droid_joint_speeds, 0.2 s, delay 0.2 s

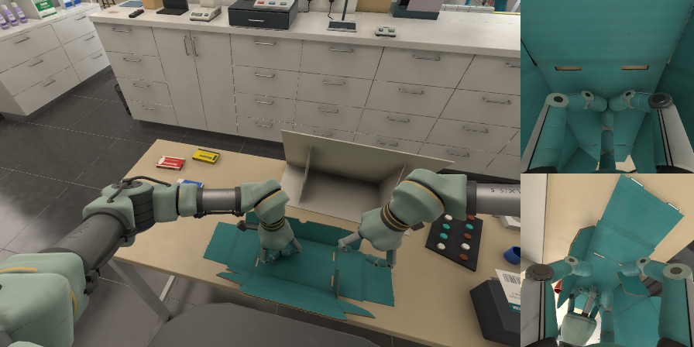R joints 92 38 -119 109 -112 59 61, 457 -144 91, 3 22 -98, -100 9 -1, 45, tips 0 -30 132, 27 15 133, -26 15 133. L joints 57 24 -84 95 -143 91 71, 447 44 -1, -2 -17 -99, 88 46 -9, 6, tips 0 11 128, 8 -5 128, -11 -6 131. Torso joints 484. Base. Camera 104 18 671, 68 16 -71, 23 -97 0

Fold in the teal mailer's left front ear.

[-0.32, -0.10, 0.12, -0.66, 0.40, 0.04, -0.29, 0.69, 0.000, 0.000, 0.000, 0.000, 0.000, 0.000, 0.000, 0.000, 0.000, 0.00, 0.00, 0.00, 0.00, 0.00, 0.00, 0.00, 0.91, 0.000, 0.000, 0.000, 0.000, 0.000, 0.000, 0.000, 0.000, 0.000, 0.000, 0.000, 0.000, 0.00]
